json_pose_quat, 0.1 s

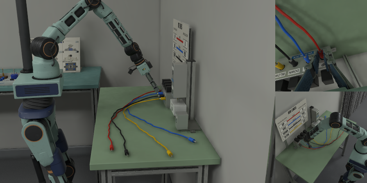R 635 169 921, 50 -5 -86, 10 99 0, 14. Base. Camera 225 -1653 1469, 15 94 -29, 99 -16 -1
{"arm": {"position": [0.635, 0.169, 0.921], "rotation": [0.261, 0.050, 0.964, -0.014], "gripper": 0.014}, "base": [0.000, 0.000, 0.000]}

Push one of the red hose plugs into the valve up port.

{"arm": {"position": [0.648, 0.167, 0.923], "rotation": [0.269, 0.053, 0.962, -0.014], "gripper": 0.000}}
